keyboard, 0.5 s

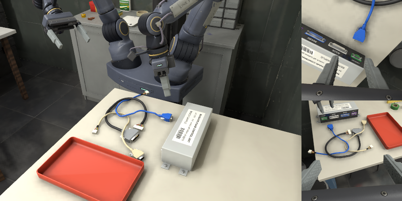R -286 344 858, 59 57 -57, -63 -11 -76, 110. L 55 456 703, 24 95 -19, 7 17 98, 46. Camera 1487, 0 58 81, 100 0 0

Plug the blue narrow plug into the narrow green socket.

L> a21 f50 w6 i5 e11 l14
